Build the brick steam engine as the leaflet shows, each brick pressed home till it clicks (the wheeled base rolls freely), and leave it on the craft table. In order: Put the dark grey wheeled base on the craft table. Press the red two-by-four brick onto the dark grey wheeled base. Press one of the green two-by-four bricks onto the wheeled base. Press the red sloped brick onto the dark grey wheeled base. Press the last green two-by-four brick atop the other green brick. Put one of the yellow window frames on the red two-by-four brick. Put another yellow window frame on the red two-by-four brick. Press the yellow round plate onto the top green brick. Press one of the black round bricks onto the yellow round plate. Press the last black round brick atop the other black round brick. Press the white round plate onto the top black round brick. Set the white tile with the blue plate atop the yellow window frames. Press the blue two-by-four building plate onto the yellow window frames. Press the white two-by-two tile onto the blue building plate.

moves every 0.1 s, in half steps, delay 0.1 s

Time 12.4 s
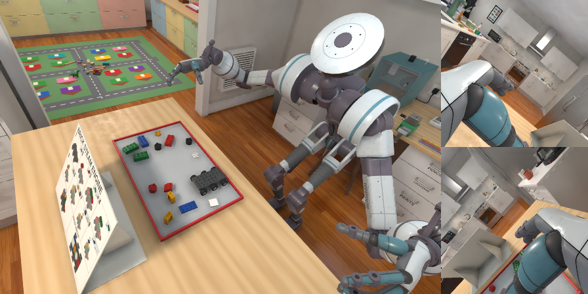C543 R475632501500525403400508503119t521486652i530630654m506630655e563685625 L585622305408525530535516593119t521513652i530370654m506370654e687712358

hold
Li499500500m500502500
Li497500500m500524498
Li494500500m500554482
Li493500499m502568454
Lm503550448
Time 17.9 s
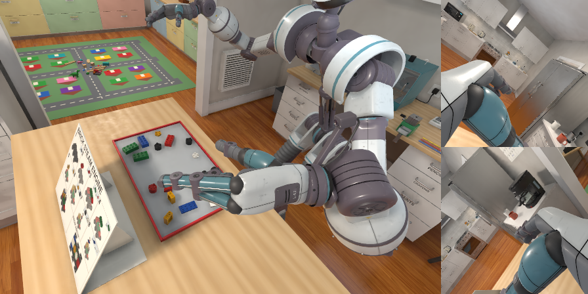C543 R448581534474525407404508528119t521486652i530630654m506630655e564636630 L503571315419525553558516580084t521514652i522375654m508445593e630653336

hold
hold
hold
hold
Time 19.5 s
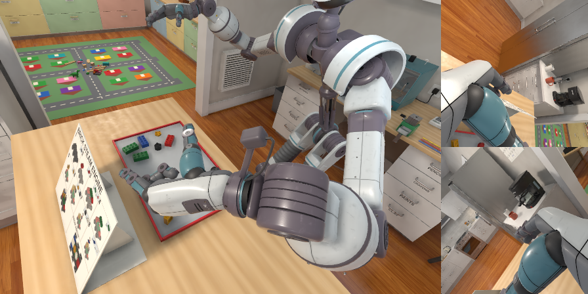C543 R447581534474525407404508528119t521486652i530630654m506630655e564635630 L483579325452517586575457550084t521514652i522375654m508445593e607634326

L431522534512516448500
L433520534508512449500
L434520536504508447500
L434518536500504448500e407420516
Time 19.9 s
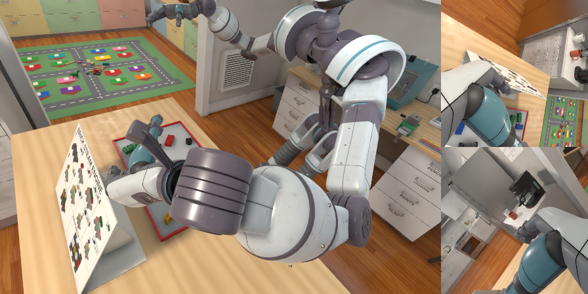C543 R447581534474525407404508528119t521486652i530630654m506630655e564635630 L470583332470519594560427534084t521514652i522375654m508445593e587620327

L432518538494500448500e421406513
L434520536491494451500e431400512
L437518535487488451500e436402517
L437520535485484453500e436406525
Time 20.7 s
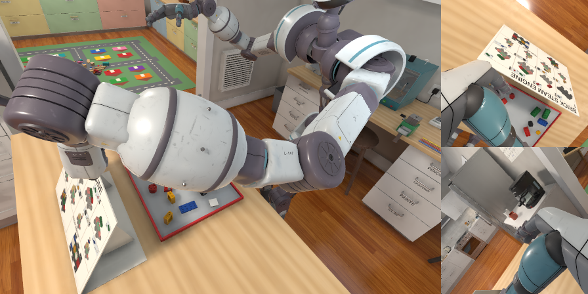C543 R447581534474525407404508528119t521486652i530630654m506630655e564635630 L443593346479543588493410542084t521514652i522375654m508445593e557585337

L447516534479466472500e443462553
L459510527484470480500
L478508517489482489500
L492506505
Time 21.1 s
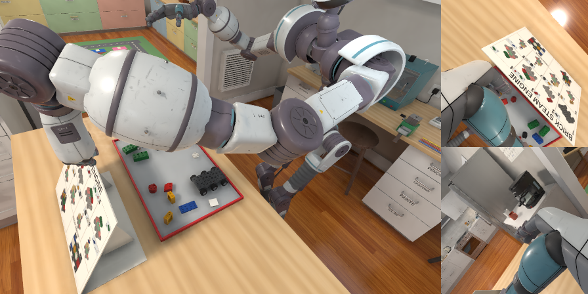C543 R447581534474525407404508528119t521486652i530630654m506630655e564635630 L433596351472558577466419548084t521514652i522375654m508445593e545576347

hold
L502498498500500500500
L500500500
hold
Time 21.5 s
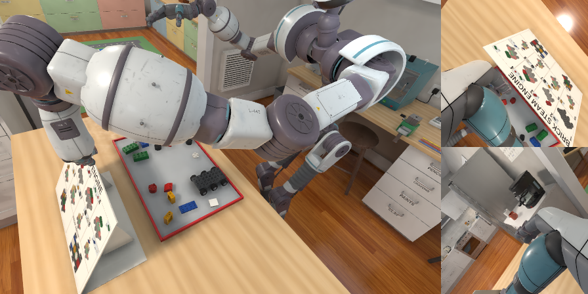C543 R447581534474525407404508528119t521486652i530630654m506630655e564635630 L431597352470561573461422549084t521514652i522375654m508445593e544575348

L509506509498506504500t500497501i499504500
L530516521495516509500t500494501i499507500
L558530534490530517500t500490501i500509500e574534427
L578542546486542522500t500489501i500508499e595538417
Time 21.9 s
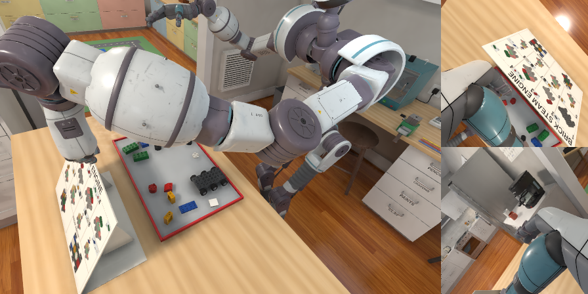C543 R447582534474525407404508528119t521486652i530630654m506630655e564635630 L433599354472562573465422552078t522511653i521380656m508445593e547578345

L593548556483550526500t500489500i500508499e602544420
L596554566481558526500t500489500i500504500e595552435
L596554568479562527500t500497500i500501500e591542446
L592558566479566525500t500493500i501510500m500500499e583536455
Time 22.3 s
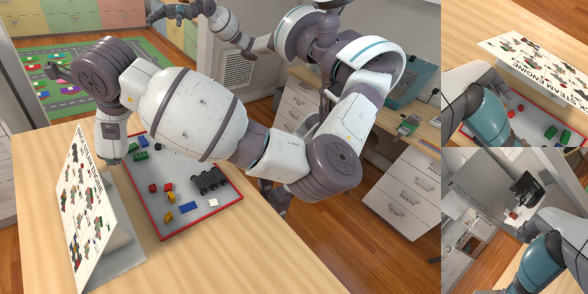C543 R448581534474525407404508528119t521486652i530630654m506630655e564636630 L451608365485568572498427568059t522497653i521390654m508445593e566587330

L589556563479566525500t499500500i500501500m501500500
L587558559478568523500t500499500i500501500
L583558559478570523500t500499500
L579558558476570523500
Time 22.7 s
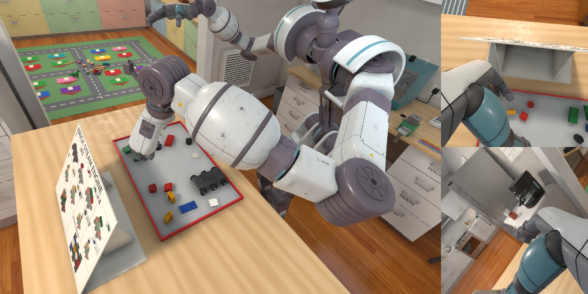C543 R447581534474525407404508528119t521486652i530630654m506630655e564636630 L469620377504578562541442570055t521494653i522393655m509445593e582593322

L575558556476570521500
L570556555476570521500m499500500
L566558553478572521500
L564558549478572521500
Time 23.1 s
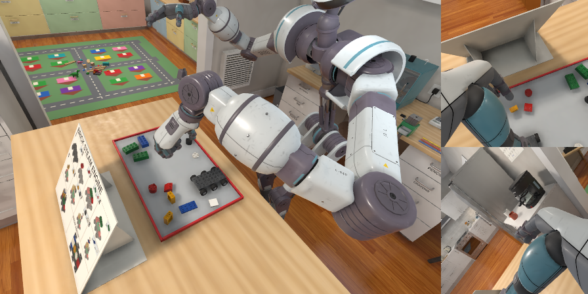C543 R447581534474525407404508528119t521486652i530630654m506630655e564636630 L485632388517589542578462549054t522493653i522392655m509445593e592598318

L562558547476570521500
L559558544476570521500
L557558542478570521500
L553560538478572521500
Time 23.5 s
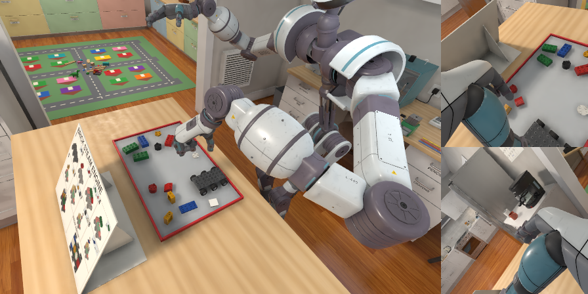C543 R447581534474525407404508528119t521486652i530630654m506630655e564636630 L498644397518597516598480509054t522493653i522392655m508445593e600602316

L550560535480572522500
L546560531481570524500e545506493
L543560527483568524500
L539556524485564524500
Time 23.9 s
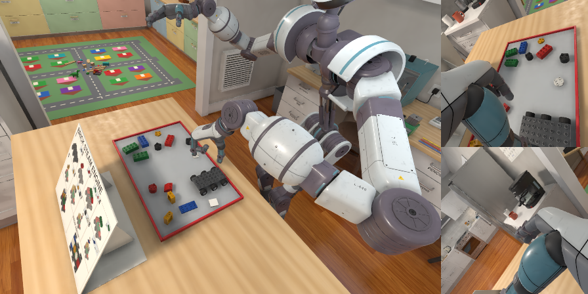C543 R447581534474525407404508528119t521486652i530630654m506630655e564636630 L507657403506600494592493462054t522493653i522392655m508445593e609605315

L534552518487558524500
L526544513490550521500
L521538510492542519500
L515532508494534517500
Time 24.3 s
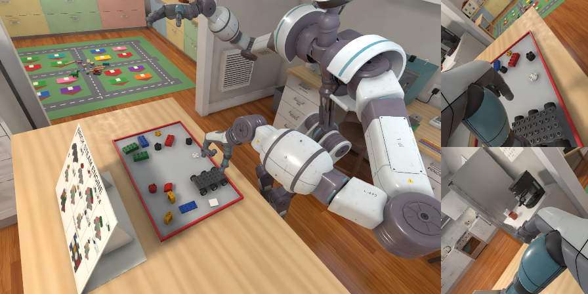C543 R447581534474525407404508528119t521486652i530630654m506630655e564635630 L513667407485598485570500428054t522493653i522392655m508445593e617606314

L511524505495524513500
L504512504499514506500
hold
L500500500
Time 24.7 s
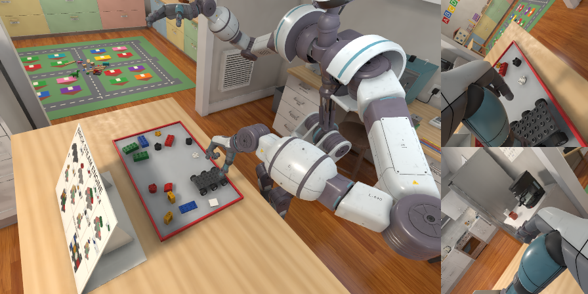C543 R447581534474525407404508528119t521486652i530630654m506630655e564635630 L515672408474595486555503417054t522493653i522392655m508445593e621607314

hold
hold
hold
L502514496
L503528494
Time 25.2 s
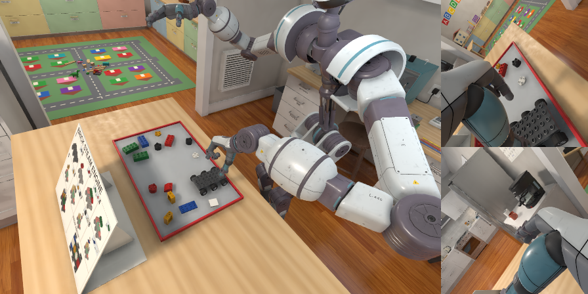C543 R447581534474525407404508528119t521486652i530630654m506630655e564635630 L515672408474595486555503416054t522493653i522392655m508445593e621607314

L505538493500498498500
L506536495
L504536498
L502538498t500499500i500502500e498508502
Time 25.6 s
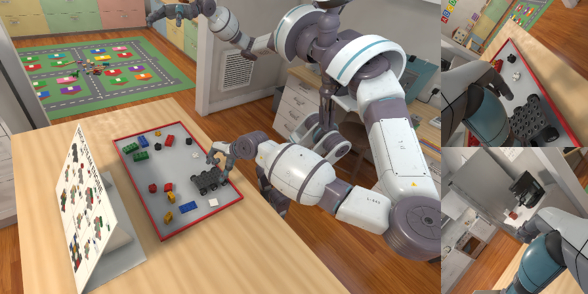C543 R447581534474525407404508528119t521486652i530630654m506630655e564635630 L516679407475596486556503417054t522493653i522392655m508445593e622609314

L500538500t500496500i500505500
L498532500
L500522500t500496500i500505500
Lt500496500i500505500
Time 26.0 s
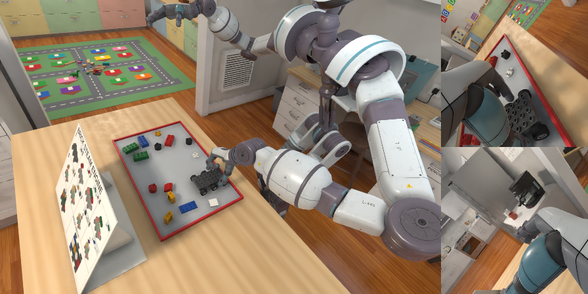C543 R447581534474525407404508528119t521486652i530630654m506630655e564635630 L516686407475596486556502417048t522489653i522397655m508445593e622611315

Lt500496500i500505500
Lt500496500i500505500
Lt500496500i500505500
L500502500t500496500i499500500
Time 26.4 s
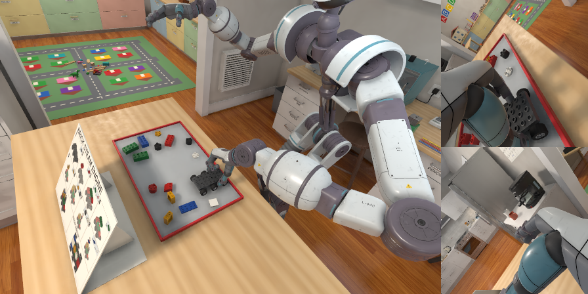C543 R447581534474525407404508528119t521486652i530630654m506630655e564635630 L516686407475596486556502417041t522485653i522402655m508445593e622611315

Lt499500500i500501500
Lt500490499i501510499m500500498
Lt501479497i503522496m501501496
L500498498t502471495i504529494
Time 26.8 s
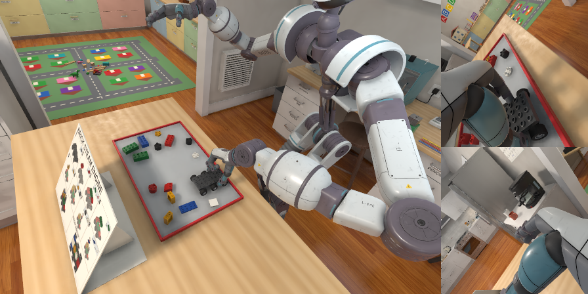C543 R447581534474525407404508528119t521486652i530630654m506630655e564635630 L516687407475596486556502417040t521484653i522403655m508445592e622611315

L502480486t502471495m500500496
L508462465t503468494i503528494m500500496
L518462424m500500496
L526478386t504468494m500500496
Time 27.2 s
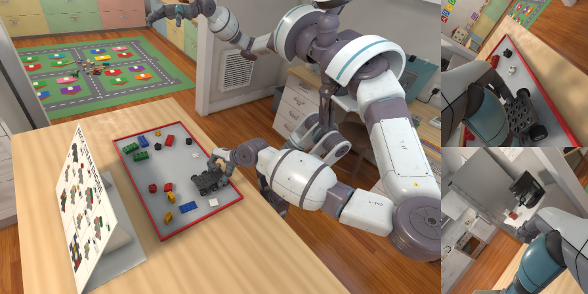C543 R447581534474525407404508528119t521486652i530630654m506630655e564636630 L517682402475596486556502417039t520485653i522405654m509446587e624608314

L531494364
L531500360500498500500i504527495m500500496
L531502360
L529504362m500500496
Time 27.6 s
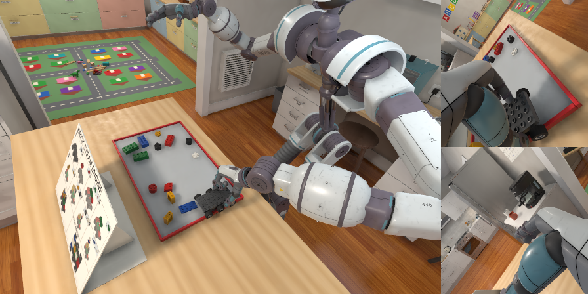C543 R447581534474525407404508528119t521486652i530630654m506630655e564636630 L524680376474596486556503417039t521485654i522405654m509446582e642595312

L529510364
L528518370m500499498
L521532403
L514542442
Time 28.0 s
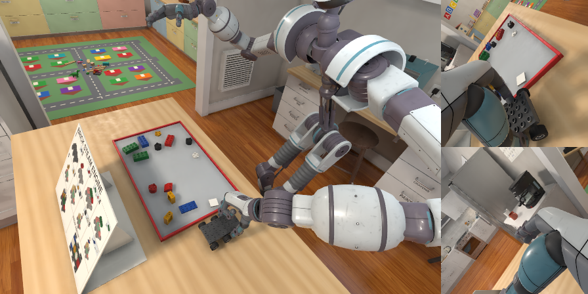C543 R447581534474525407404508528119t521486652i530630654m506630655e564636630 L530682349474596486556503417039t521484653i522405654m509445579e655587313

L506538479
L499520494498498500500
L500510500
hold
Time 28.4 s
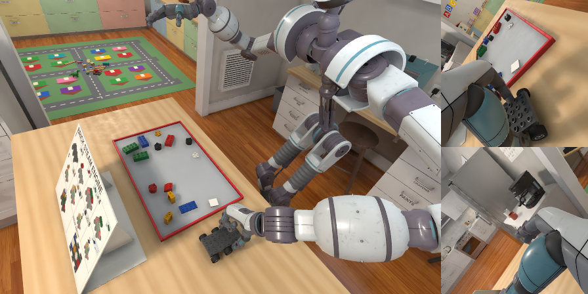C543 R447581534474525407404508528119t521486652i530630654m506630655e564635630 L531688344474596485557502418039t520484653i522405655m509445579e656587313

hold
hold
hold
L500504500t502484498i501514498
L500502500t500499500i500501500
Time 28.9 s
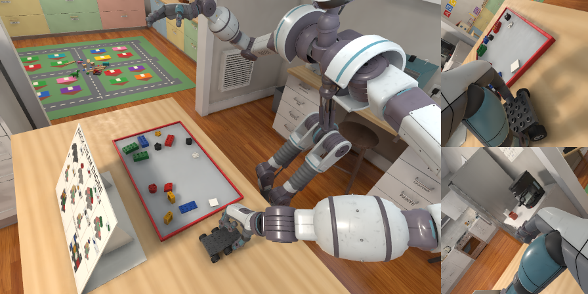C543 R447581534474525407404508528119t521486652i530630654m506630655e564636630 L531688344474595485557502418039t520484653i522405655m509445579e656587313

L500500500t500501500i500499500
hold
Lt500502500i500499500
hold
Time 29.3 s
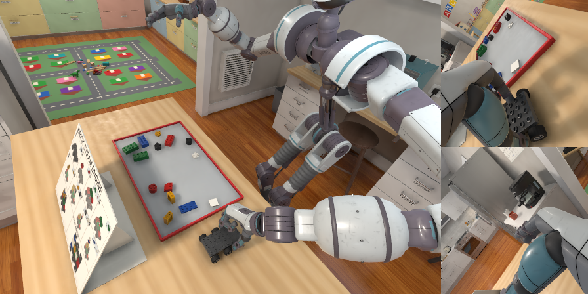C543 R447581534474525407404508528119t521486652i530630654m506630655e564636630 L531688344474596485557503418041t520485653i521403655m509445579e656587313

Lt500505500i500495500m500500501
Lt501506500i500491500m500501507
L500498500m500502509
L500494500t501502500m500502509
L500474500t501500500i500499500m500500507
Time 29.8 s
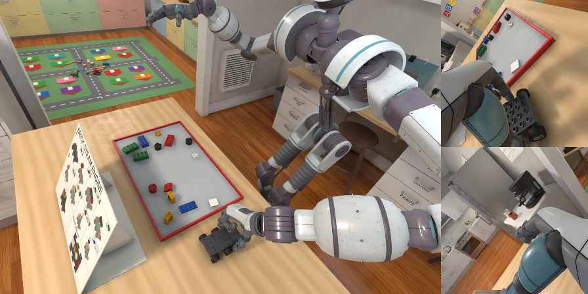C543 R447581534474525407404508528119t521486652i530630654m506630655e564635630 L531688344475596485557502418050t520491653i521395655m509446584e656587313

L497454508m500499505
L478448539500504500500
L458458573500508500500m500499502
L441474599500512500500e433534491
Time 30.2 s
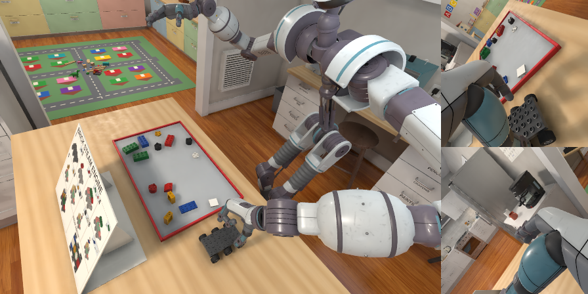C543 R447581534474525407404508528119t521486652i530630654m506630655e564635630 L530681347474596485556503417051t521491653i521394655m509446592e656586313

L434486608500514500500e417538491
L432494612500516502500
L436500612500518502500
L436500612500520502500
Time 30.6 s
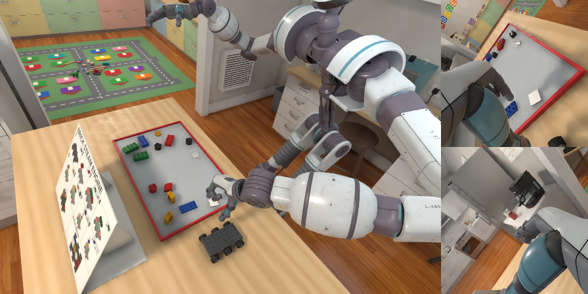C543 R447581534474525407404508528119t521486652i530630654m506630655e564636630 L518677365473596487550502413051t521491653i521394655m509446593e641594311

L436500612498522502500e390546510
L434498612500524502500e387542517
L434498612500524502500e386540523
L436500612500524502500e385540531
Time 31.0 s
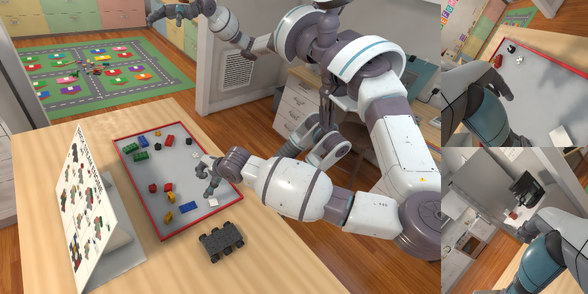C543 R447581534474525407404508528119t521486652i530630654m506630655e564635630 L503677390470595491535502406051t521491653i521394655m509446593e619603313

L436502612500524502500e383538537
L436498612500524502500e384534543
L436498612500522502500e385532549
L436500612500522504500e387530555
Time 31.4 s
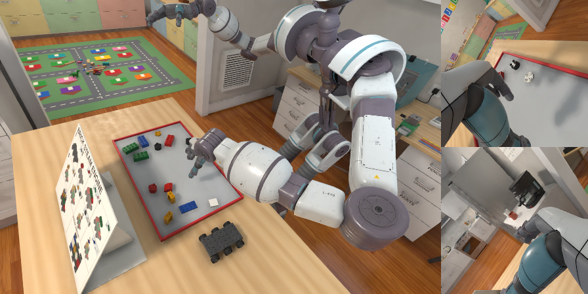C543 R447581534474525407404508528119t521486652i530630654m506630655e564635630 L490677413469595497518502402051t521491653i521394655m509446593e595611320

L434498610500520504500e388526563
L434500610500520502500e391522568
L434500612500518502500e394520574
L436506612500518502500e400520580
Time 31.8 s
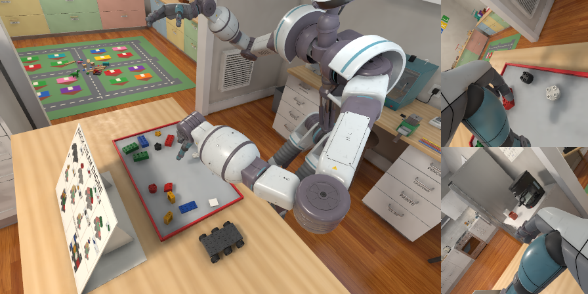C543 R447581534474525407404508528119t521486652i530630654m506630655e564635630 L476677435467594501504503400051t521491653i521394655m509446593e572616333

L439510607500514502500e408520581
L449518586500510502500e431518570
L466528560
L483520528
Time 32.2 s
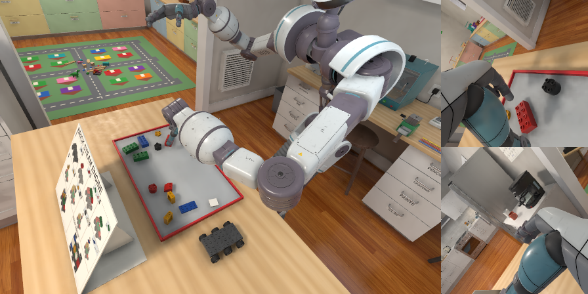C543 R447582534474525407404508528119t521486652i530630654m506630655e564635630 L464680456467594505493502400051t521491653i521394655m509446593e554620349

L497510508
L500500498
hold
hold
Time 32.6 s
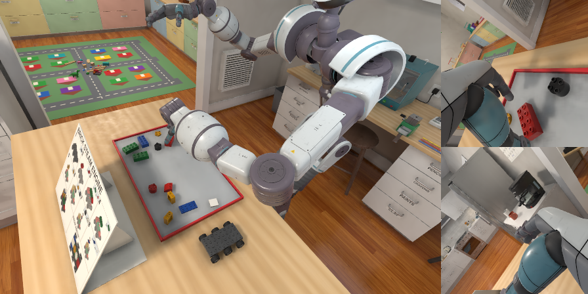C543 R447581534474525407404508528119t521486652i530630654m506630655e564635630 L462682460467594505493502400051t521491653i521394655m509446593e551622352

L498516500
L498532498500498500500t500499500i500502500
L498542498t500495500i500505500
L498536500i500505500
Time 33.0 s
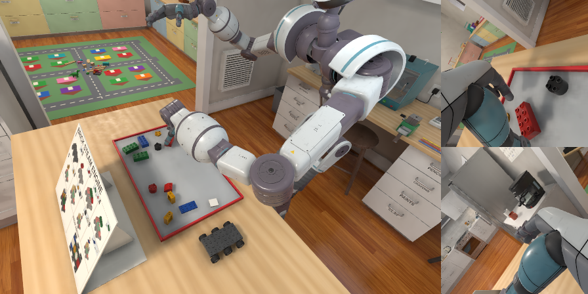C543 R447581534474525407404508528119t521486652i530630654m506630655e564636630 L461684460467594505493502400051t521491653i521394655m509446593e552623353

L500524500i500505500
Lt500496500i500505500
L500500500t500496500i500505500
Lt500496500i500505500
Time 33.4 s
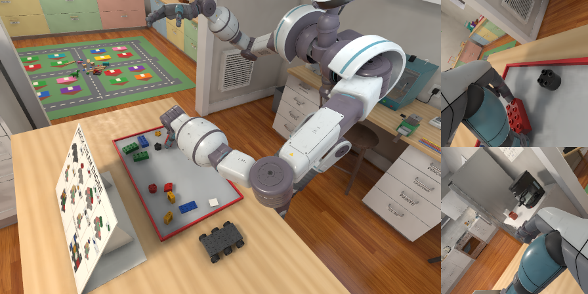C543 R447581534474525407404508528119t521486652i530630654m506630655e564635630 L461690460467594504494503400043t521486653i521400655m509446593e552626354

Lt500501500i500505500
L500496498t501491499i501509499m500500499
L503474492t502479497i503520497m500501496
L508450481t502468494i504527494e507470475
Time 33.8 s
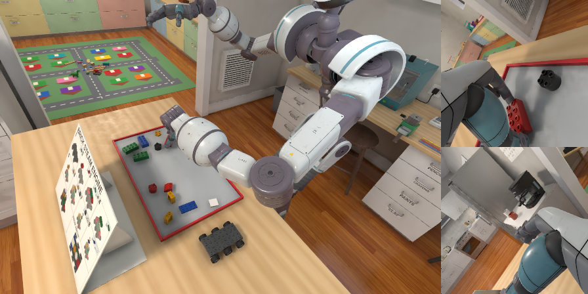C543 R447581534474525407404508528119t521486652i530630654m506630655e564636630 L461690460467594504494502400039t522484653i521404654m509446592e552626354

L522440447500496500500t502470495m500500496e530460448
L539448413500490500500t502469494i504530493m500500496e560464427
L550464388500486500500m500500496e585472416
L551476382500484500500m500500496e594474419
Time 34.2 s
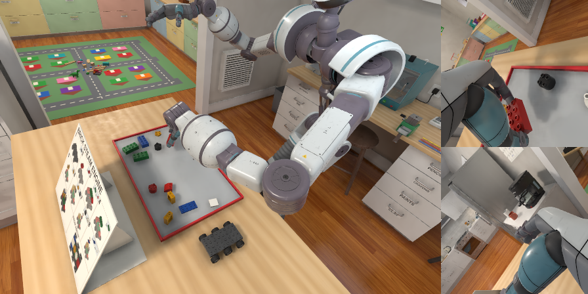C543 R447582534474525407404508528119t521486652i530630654m506630655e564636630 L467679448466594503498502400037t521482653i522405654m509446587e558620345

L551488380500482500500e600476422
L551494380500480498500m500500496e603478430
L551496380500480498500e606476436
L551496380500480498500m500500496e606472444
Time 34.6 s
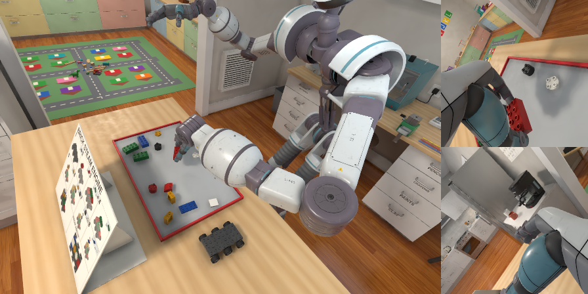C543 R447581534474525407404508528119t521486652i530630654m506630655e564636630 L477676423466594498511502401036t521482653i522405654m509446582e578615329

L553502379500478498500e609472450
L551502382500476500500m500499498e608470456
L551502382500476500500e610468460
L551502382500478500500e605466468
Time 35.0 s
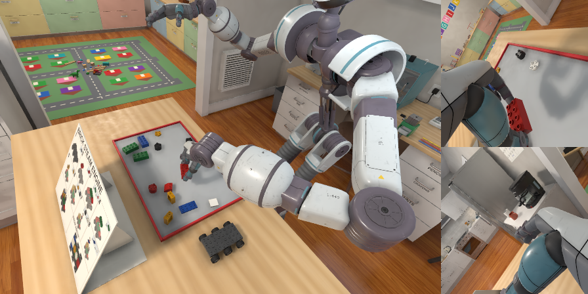C543 R447581534474525407404508528119t521486652i530630654m506630655e564636630 L488676399466594493527503404037t521482653i522405654m509445579e600609318

L551500382500478498500e604462472
L551500380500478498500
L551502380500478498500
L551500380500480500500
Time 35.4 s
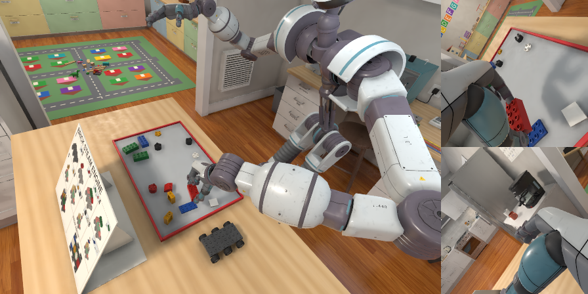C543 R447581534474525407404508528119t521486652i530630654m506630655e564636630 L499676375468594489541503409037t521482653i522405654m509445579e621602313

L551502380500482500500
L551502380500482500500
L549504382498484500500
L548510388498486498500
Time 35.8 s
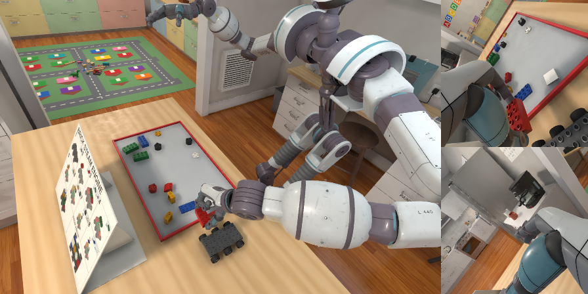C543 R447581534474525407404508528119t521486652i530630654m506630655e564636630 L508676354469594485551503414037t521482653i522405654m509445579e639595311

L537520413
L524528443
L511524475500500500500
hold
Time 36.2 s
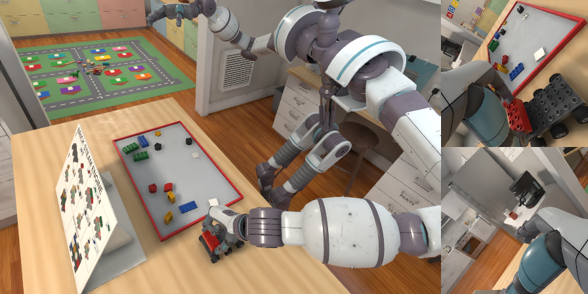C543 R447581534474525407404508528119t521486652i530630654m506630655e564636630 L517680335471594483556503418037t521482653i522405654m509445579e648591312

L500500500
hold
hold
L496502500t503465493i505534492m500499500
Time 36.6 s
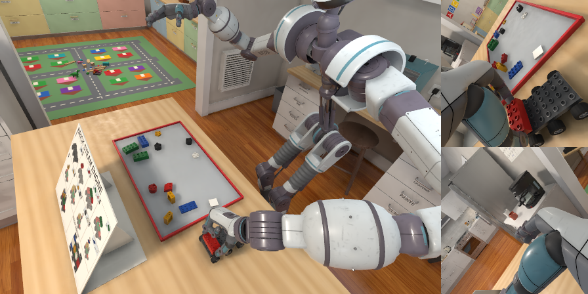C543 R447581534474525407404508528119t521486652i530630654m506630655e564636630 L517680334471594483557503418037t521482653i522405654m509445579e649591312

L492506499t503463492i505535491
L492506499
L496506498
L498504500
